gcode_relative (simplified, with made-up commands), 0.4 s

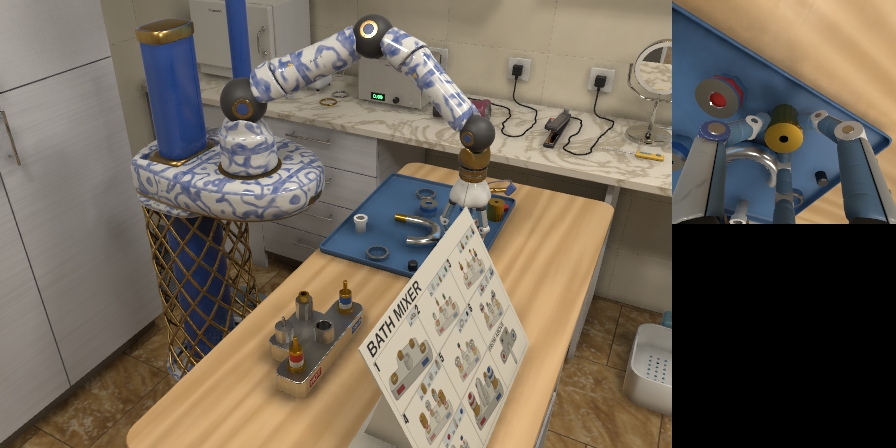R 602 98 47, -1 1 -100, 4 -100 -1, 35, tips 0 -26 146, 22 13 146, -22 13 146. Base. Camera 959 -1096 810, -44 74 -52, 86 50 -2

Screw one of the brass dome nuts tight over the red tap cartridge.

G91 G1 X-11.1 Y-51.8 Z30.6 A-0.1 B-0.1 C8.8 S20.5
M100 (middle) -0.2 0.0 -1.1
